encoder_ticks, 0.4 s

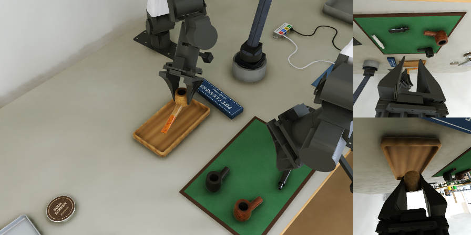R joints 60 -6 127 30 116 39, 258 -49 64, 59 16 -79, -26 97 0, 36. L joints -7 -3 107 81 60 -113, 320 278 126, -2 -51 -86, 96 -24 12, 35. Camera 782 394 772, -49 -44 -75, -63 78 -4
2735,1979,3499,2393,3362,2492,36,1974,2014,3265,2968,2725,757,35

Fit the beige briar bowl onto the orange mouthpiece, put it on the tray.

2736,1993,3529,2350,3370,2503,32,1974,2014,3265,2968,2725,757,35
